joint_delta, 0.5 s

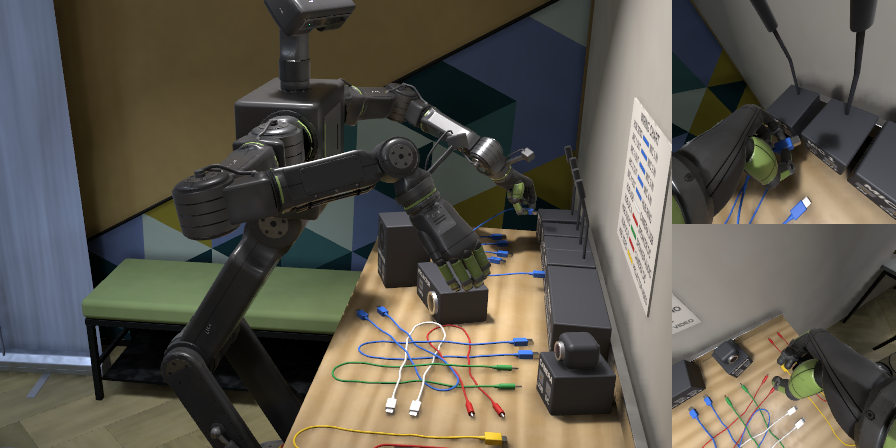R joints 93 96 -82 126 -108 71 -82, 417 -393 290, 29 46 -84, 60 -77 -22, 19, tips 15 30 125, 21 64 125, 4 64 125, -12 65 122, -27 67 109. L joints 70 68 -90 98 -145 65 -61, 534 436 102, 30 -13 -94, -45 -89 -2, 5, tips 17 -32 107, 18 -58 110, 6 -45 62, -10 -44 56, -22 -43 50. Torso joints 461. Base. Camera 443 -1562 794, -20 92 -35, 98 21 0

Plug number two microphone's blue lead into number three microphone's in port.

R500500500500500500500501t500500500i500500500m500500500r500501500l500500500 L461508507466499581640495t499496496i502512493m500501501r500501500l500500500 B500500500
